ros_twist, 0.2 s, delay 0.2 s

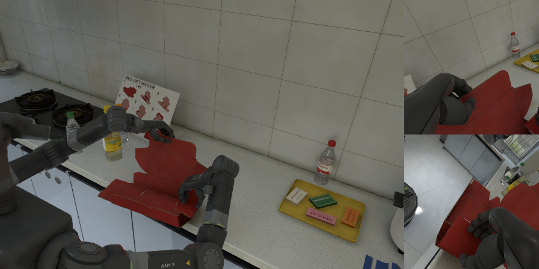R 534 -211 894, 0 6 -100, -10 99 6, 41, tips 15 19 125, 21 75 125, 4 74 125, -13 75 122, -27 77 109. L 618 -47 1051, 21 -40 -89, -93 19 -31, 0, tips 19 -60 115, 21 -72 125, 5 -66 124, -12 -64 121, -27 -83 110. Base. Camera -220 -642 1702, 76 40 -51, 49 -87 4

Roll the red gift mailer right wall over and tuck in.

right_twist: {linear: {x: 0.002, y: 0.000, z: -0.008}, angular: {x: 0.01, y: -0.03, z: 0.01}}
right_gripper: {position: 0.040}
right_thumb: {thumb_x: 0.000, thumb_y: 0.000, thumb_z: 0.000}
right_index: {index_x: 0.000, index_y: 0.000, index_z: 0.000}
right_middle: {middle_x: 0.000, middle_y: 0.000, middle_z: 0.000}
right_ring: {ring_x: 0.000, ring_y: 0.000, ring_z: 0.000}
right_little: {little_x: 0.000, little_y: 0.000, little_z: 0.000}
left_twist: {linear: {x: -0.002, y: 0.001, z: 0.001}, angular: {x: 0.00, y: 0.00, z: 0.00}}
left_gripper: {position: 0.000}
left_thumb: {thumb_x: 0.000, thumb_y: 0.000, thumb_z: 0.000}
left_index: {index_x: 0.000, index_y: 0.000, index_z: 0.000}
left_middle: {middle_x: 0.000, middle_y: 0.000, middle_z: 0.000}
left_ring: {ring_x: 0.000, ring_y: 0.000, ring_z: 0.000}
left_little: {little_x: 0.000, little_y: 0.000, little_z: 0.000}
cmd_vel: {linear: {x: 0.000, y: 0.000}, angular: {z: 0.00}}
